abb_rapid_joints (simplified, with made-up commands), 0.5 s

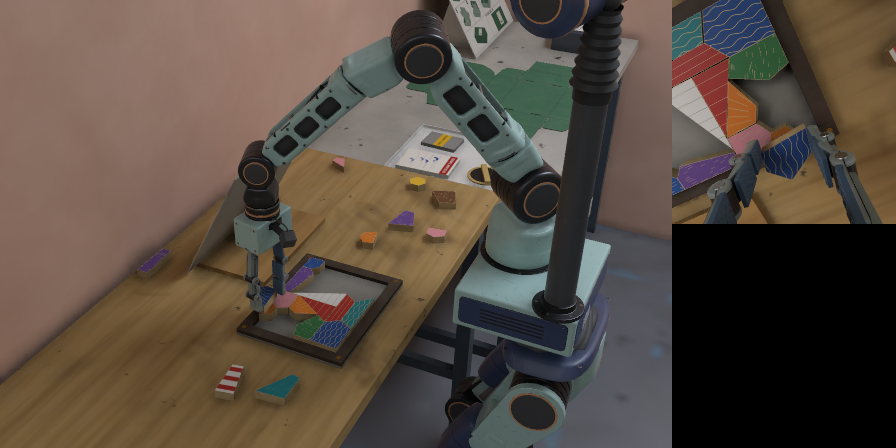R joints -44 32 -17 105 12 45 31, 446 245 68, 0 -1 -100, 18 98 -1, 54. Torso joints 368. Base. Camera -299 1390 1086, 39 -75 -54, -89 -46 -1
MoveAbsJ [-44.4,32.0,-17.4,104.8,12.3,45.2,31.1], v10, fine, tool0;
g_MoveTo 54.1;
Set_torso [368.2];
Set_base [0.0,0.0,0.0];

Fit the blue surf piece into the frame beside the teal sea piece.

MoveAbsJ [-35.4,22.8,-8.2,119.1,4.7,38.3,-5.4], v150, fine, tool0;
g_MoveTo 48.4;
Set_base [0.2,0.2,0.0];
